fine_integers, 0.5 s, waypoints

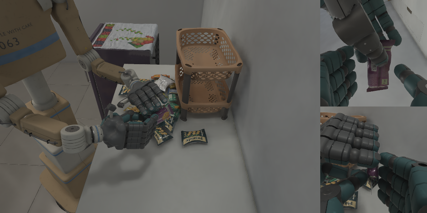R 682 100 285, 40 89 -23, 91 -41 3, 21, tips 0 -26 181, 43 21 184, 14 21 184, -14 21 184, -43 21 184. L 683 151 302, 91 -41 5, 15 23 -96, 80, tips 0 57 182, 43 -49 187, 14 -49 187, -14 -49 187, -43 -49 187. Camera 1059 -298 892, -45 57 -69, 79 61 -1
68169,9997,28484,-17050,-11410,-13845,2125,0,-2639,18082,4273,2065,18409,1424,2070,18411,-1424,2067,18410,-4273,2062,18408,68344,15126,30216,-7175,15313,-13403,8046,0,5692,18232,4273,-4934,18661,1425,-4934,18661,-1424,-4934,18661,-4273,-4934,18661

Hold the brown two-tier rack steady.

68155,10013,28525,-17034,-11411,-13852,633,0,-1701,17808,4273,1605,18253,1424,1608,18254,-1424,1606,18253,-4273,1603,18252,62966,24637,30986,-8346,13731,-12746,12435,0,7692,18032,4273,-7334,18361,1424,-7334,18361,-1424,-7334,18361,-4273,-7334,18361
